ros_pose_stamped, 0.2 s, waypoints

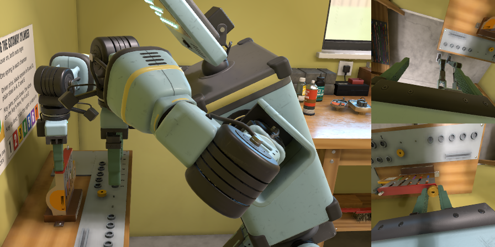R 505 82 163, 1 0 -100, -15 99 0, 24. L 352 307 267, 1 0 -100, 0 -100 0, 110. Base. Camera 310 1020 608, -12 -93 -34, -99 11 4
right_pose: {position: {x: 0.5053, y: 0.0821, z: 0.1629}, orientation: {x: -0.074, y: 0.997, z: 0.000, w: 0.005}}
right_gripper: {position: 0.0245}
left_pose: {position: {x: 0.3517, y: 0.3067, z: 0.2668}, orientation: {x: -1.000, y: -0.001, z: -0.004, w: 0.001}}
left_gripper: {position: 0.1100}
base: {forward: 0.0000, left: 0.0000, turn_left: 0.000}

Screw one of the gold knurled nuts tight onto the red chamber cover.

right_pose: {position: {x: 0.5053, y: 0.0823, z: 0.1619}, orientation: {x: 0.178, y: 0.984, z: -0.001, w: 0.005}}
right_gripper: {position: 0.0001}
left_pose: {position: {x: 0.3519, y: 0.3065, z: 0.2669}, orientation: {x: -1.000, y: -0.001, z: -0.004, w: 0.001}}
base: {forward: 0.0000, left: -0.0001, turn_left: 0.000}
